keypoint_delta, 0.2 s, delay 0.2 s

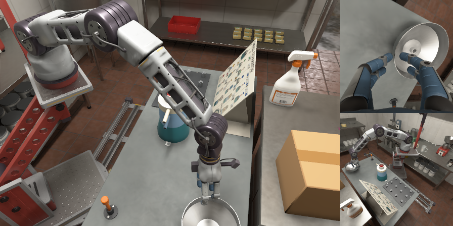R 103 733 360, 2 98 -21, 6 -21 -98, 14, tips 18 -15 147, 18 15 147, -18 33 147, -18 -33 147. Base. Camera 1625, -2 71 70, 100 3 0

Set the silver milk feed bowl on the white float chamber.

R500536499499504516501497482t500492500i500508500m500490500r500509500 B500500500
